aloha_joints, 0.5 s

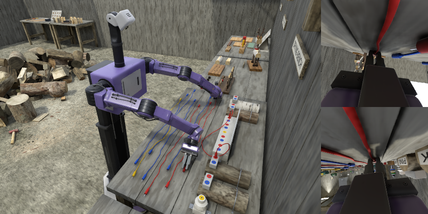R joints 87 -8 37 49 -53 -111 0, 572 -181 18, 4 -79 -61, 100 6 0, 11. L joints 86 11 -41 51 -10 -37 -67, 525 684 18, -4 79 -62, -100 -6 -1, 11. Torso joints 787. Base. Camera 822 -893 883, -41 74 -53, 88 47 -2
[1.501, 0.190, -0.719, 0.889, -0.173, -0.646, -1.165, 0.11, 1.512, -0.138, 0.648, 0.848, -0.917, -1.933, -0.001, 0.12, 0.787, 0.000, 0.000, 0.000]

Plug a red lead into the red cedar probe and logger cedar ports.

[1.709, 0.206, -0.680, 1.022, -0.123, -0.656, -1.193, 0.00, 1.693, -0.037, 0.751, 1.043, -0.859, -1.931, 0.116, 0.00, 0.789, 0.000, 0.000, 0.000]
